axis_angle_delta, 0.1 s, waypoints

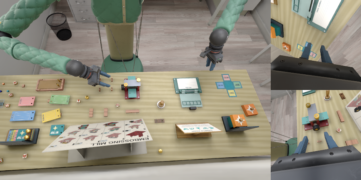R 589 -60 923, 0 72 -69, 100 0 0, 56. L 524 581 954, 25 18 -95, -95 -15 -28, 32. Base. Camera 1026 57 1722, -42 5 -91, 5 100 4

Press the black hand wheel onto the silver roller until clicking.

right position: 0.0 -0.2 0.4; rotation: -1.00 0.04 0.03 0.9; gripper: 5.7
left position: 0.0 0.0 0.1; rotation: 0.90 -0.26 -0.35 0.3
base: 0.0 0.0 0.0
